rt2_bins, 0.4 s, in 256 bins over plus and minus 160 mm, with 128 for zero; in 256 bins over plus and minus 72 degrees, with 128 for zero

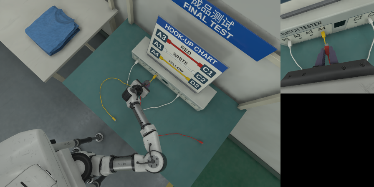R 745 234 87, 63 17 -76, 27 -96 1, 15. Base. Camera 561 1 1141, 11 19 -98, 87 -50 0

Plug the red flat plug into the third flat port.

0 152 178 105 128 128 131 255 128 128 128
